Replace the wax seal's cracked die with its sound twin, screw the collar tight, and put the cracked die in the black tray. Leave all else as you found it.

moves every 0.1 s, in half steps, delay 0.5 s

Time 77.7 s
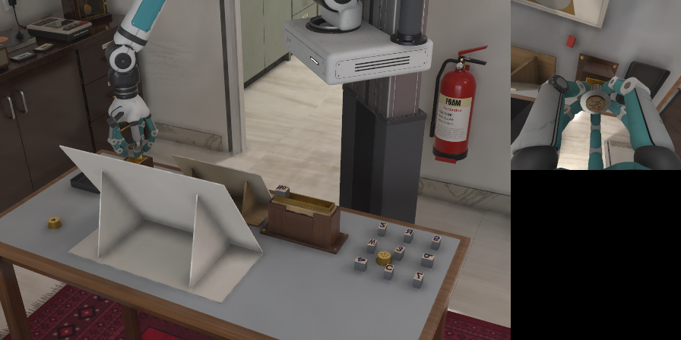C529 R415685624500600500452500588041t500470646i527492646m516522645r483522645l473491646e479546643

R503500503500394500500
R503500503500394498500
R503500505500394498500
R503500505500394500500
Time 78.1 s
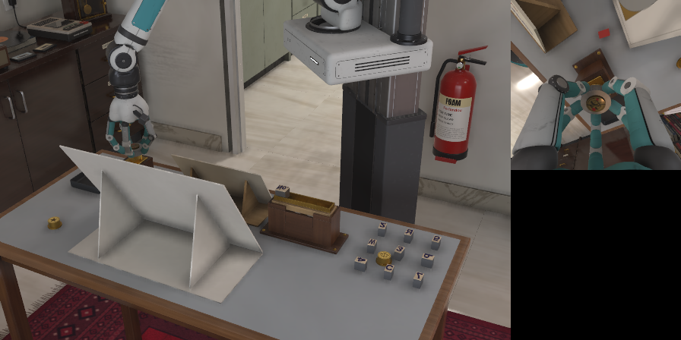C529 R415685624499600500404499528041t500471646i528492646m517523646r484523645l473492646e479546643

R503500505500394500500
R503500505502394500500
R503500505502394500500
R503500505500394500500
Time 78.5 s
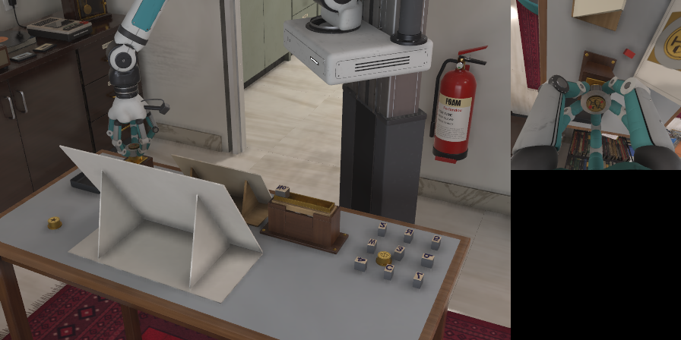C529 R415685624500600499412499452041t500471646i527492646m517523646r484523645l473492646e479546644

R503500505500396500500
R503500505500396500500m486481488r514483489l522507489
R503500505500394500500
R501500504500394500500
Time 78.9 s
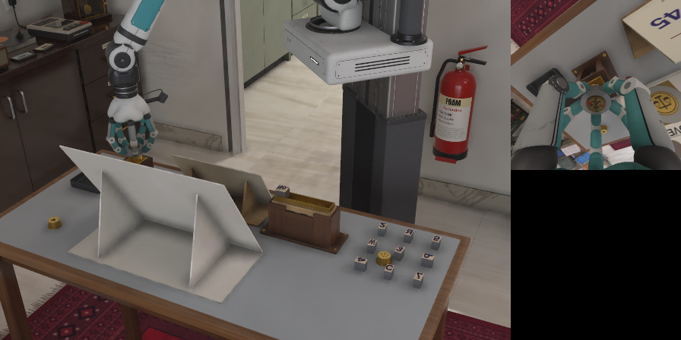C529 R415685624500600499472500404041t500471646i527492646m517523646r484523645l473492646e479546644

R501500504502394500500
R501500504502394500500
R501500504500396500500
R501498504500430500500
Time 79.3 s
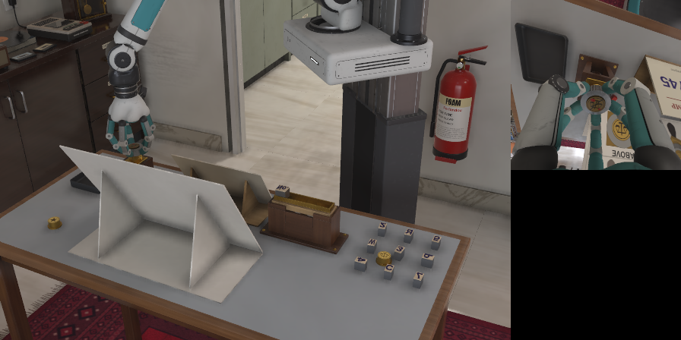C529 R415685624500600499548499412041t500471646i527492646m516523646r483523645l473492646e479546644

R501494504500472500500
R501494504500494500500
hold
R501500502
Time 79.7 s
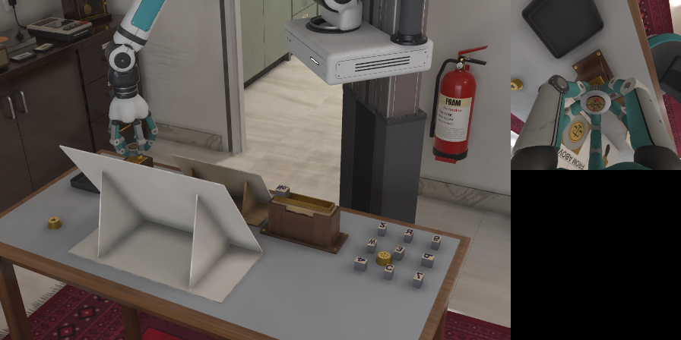C529 R415685624500600500596500472041t500471646i527492646m516523646r483523645l473492646e479546643

hold
hold
R501478502500502502500
R496456499500504502500
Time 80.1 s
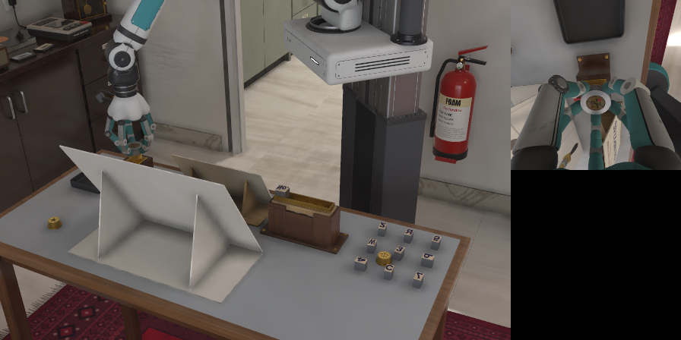C529 R415684624501600500600499504041t500471646i527492646m516523646r483523645l473492646e479546644

R475444484500512502500
R453450464500520500500
R434478451500524500500
R425510444500528500500
R429540447500532500500
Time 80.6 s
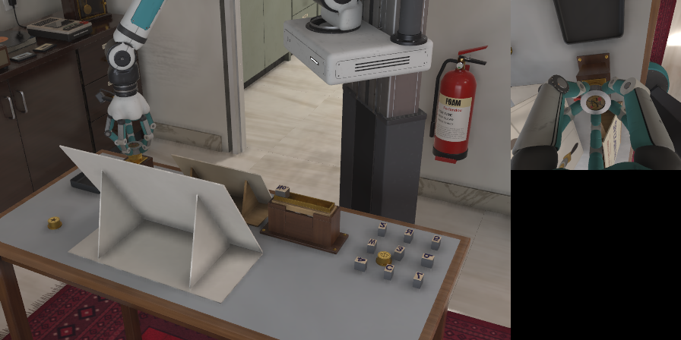C529 R415683624500600500600500503041t500471646i527492646m516523646r483523645l473492646e480545644

R436560451498534500500
R447576462498534501500
R456584469500532502500r515484490l522508489
R468590478500530502500
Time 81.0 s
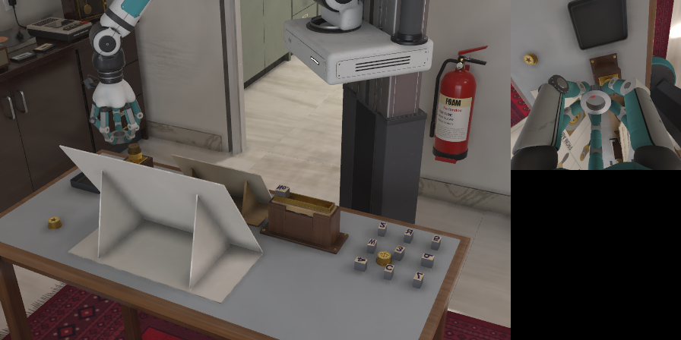C529 R406673617499600500600501490041t500471646i527492646m516523646r483523645l473492646e480545642

R477592484500528502500
R486584490500524502500
R493572496500518502500
R496558499498512501500
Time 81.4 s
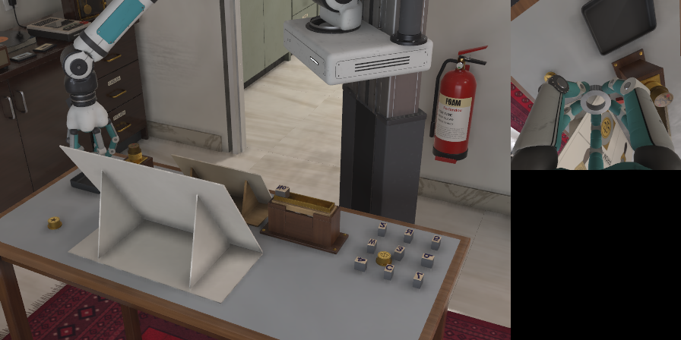C529 R392685606501600500594500466041t500471646i527492646m516523646r483523645l473492646e471566636

R498548501498510501500t500512494i482505491m489486492r511487492l517505492
R500534502500506502500t500504499i494502498m496495498r504495498l506502498
R501522502t500499500i500500501m500500501r500501500l499500500
R502510500i500499500m500501500
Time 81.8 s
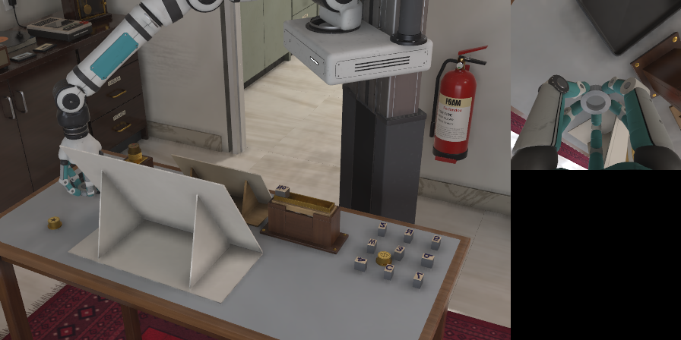C529 R386704602501600501585500448041t500471646i527492646m517523646r484524645l473492646e467588633

Rt500500499i500500499r500501499
Rt500500499i500500499m500500499r500501500l499500500
Rt500498500i502499499m501502499r498502500l498499500
R501502502t500494501i506498500m504505500r496504501l494498500
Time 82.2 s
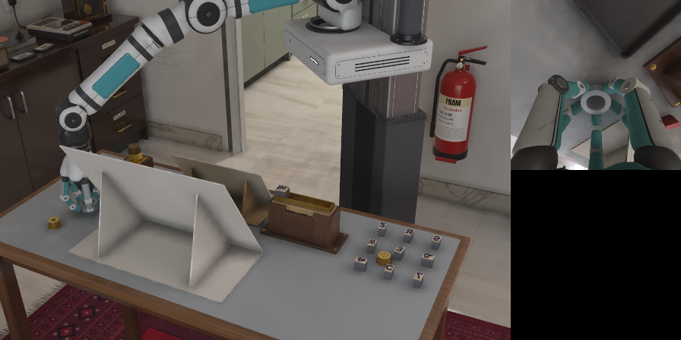C529 R385714602500600500581500442042t500470646i528492646m517523646r484524646l473492646e467600633

Rt500493501i507498500m504505500l492497500
R501498502t500496500i504499500l492496500
R501482502t500500501i503499500r498502500
R501458502500502500500t500501500i500499500r498501500l499499500
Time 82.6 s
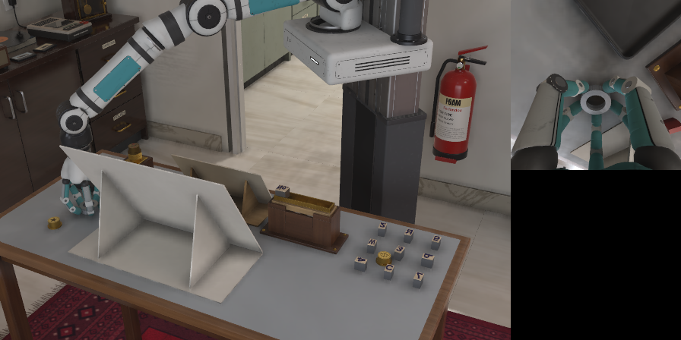C529 R385715602500600500581500442046t500468646i529491647m518524646r483526645l471492646e467601633

R505430505500506500500l502500500
R512414511500510500500t500502500m500500501r500499501l500500501
R520406517500512500500t500505500i496502500m498497500r502497500l503501500
R529406524500514500500m497497500r503496500l504502500
